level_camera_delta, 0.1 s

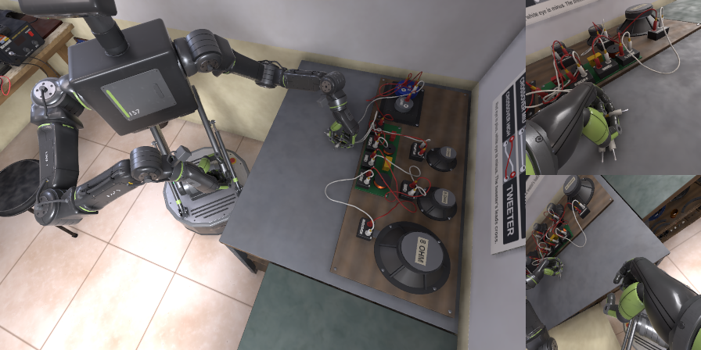R -162 634 369, 46 49 74, 42 62 -67, 11, tips 18 28 107, 18 65 107, 7 44 74, -10 40 66, -22 39 59. L 202 813 532, -25 91 -33, -81 -1 58, 0, tips 18 -35 105, 19 -56 106, 7 -43 71, -10 -40 63, -21 -39 57. Base. Camera 807, -8 88 46, 100 9 0

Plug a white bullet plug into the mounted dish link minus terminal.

R500500500500500500501t500500500i500500500m500500499r500500500l501500500 L500502501501501499501t500492497i501506497m500500498r500500498l500500498 B500500500
